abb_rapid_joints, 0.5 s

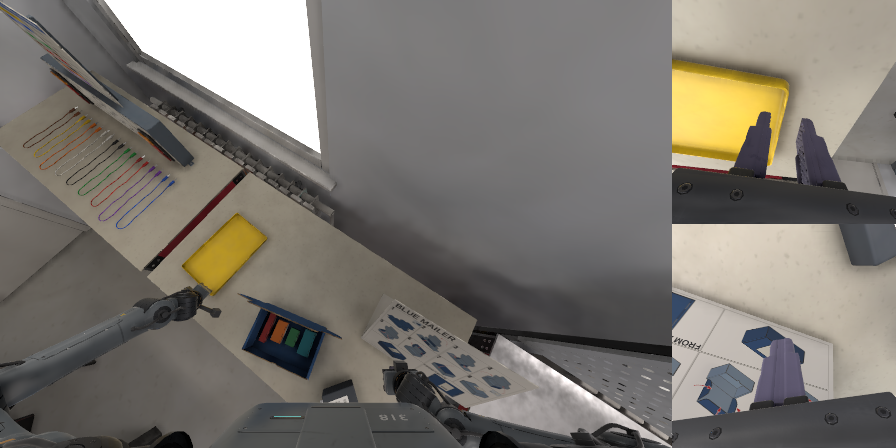R joints -20 54 -76 131 31 -73 52, 39 -177 156, 0 0 -100, 0 100 0, 0. L joints 9 72 -69 95 -16 -40 138, 278 511 72, 23 29 -93, -78 63 0, 28. Torso joints 710. Base. Head 0 69. Camera 216 0 967, 36 0 -93, 0 -100 0
T_ROB_R: MoveAbsJ [-20.3,53.6,-75.6,131.0,30.5,-73.1,52.1], vmax, fine, tool0;
T_ROB_R: g_MoveTo 0.0;
T_ROB_L: MoveAbsJ [8.5,71.5,-68.7,94.9,-15.8,-39.9,138.4], vmax, fine, tool0;
T_ROB_L: g_MoveTo 28.0;
Set_torso [710.1];
Set_base [0.0,0.0,0.0];
Set_head [0.0,68.8];

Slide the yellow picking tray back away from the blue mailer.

T_ROB_R: MoveAbsJ [-20.4,53.6,-75.5,131.0,30.5,-73.1,52.1], vmax, fine, tool0;
T_ROB_R: g_MoveTo 0.3;
T_ROB_L: MoveAbsJ [9.4,65.1,-68.5,83.7,-14.4,-35.9,135.0], vmax, fine, tool0;
Set_base [0.1,0.0,0.0];
